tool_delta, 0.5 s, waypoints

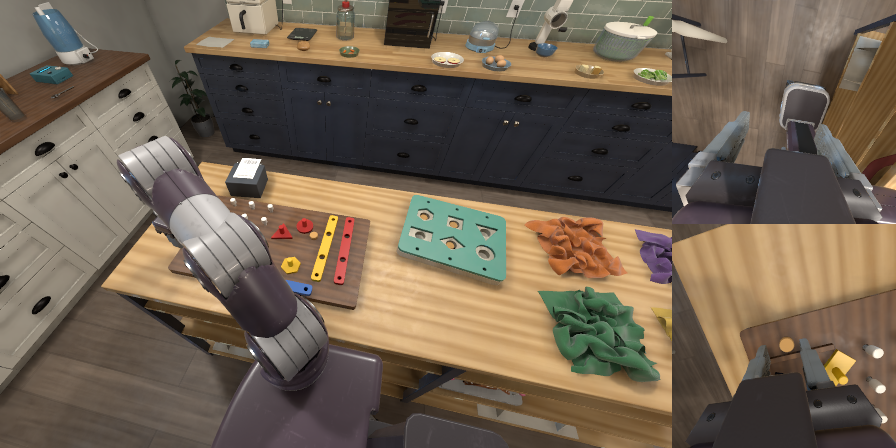R -456 660 478, -20 98 6, 28 0 96, 44. L -415 565 -226, 0 100 0, 21 0 98, 94. Base. Head -78 51. Camera 752, 0 78 62, 100 0 0

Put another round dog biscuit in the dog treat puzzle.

R487501547500500499500 L500500500500500500500 B500500500
